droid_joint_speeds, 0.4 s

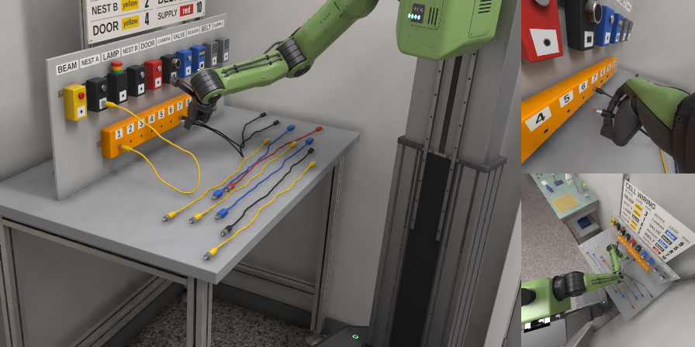R joints -2 42 87 -111 149, 310 -571 92, 11 -40 -91, -87 -49 11, 1, tips 18 36 106, 19 59 107, 7 45 62, -10 43 55. Torso joints 854. Base. Camera 1352 712 676, -66 -63 -40, -71 70 6

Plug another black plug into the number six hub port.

[0.26, -0.03, -0.61, 0.10, 0.11, 1.00, 0.000, 0.008, -0.005, 0.000, -0.009, -0.006, 0.000, 0.000, 0.000, 0.000, 0.000, 0.000, 0.000, 0.000, 0.000, 0.000]
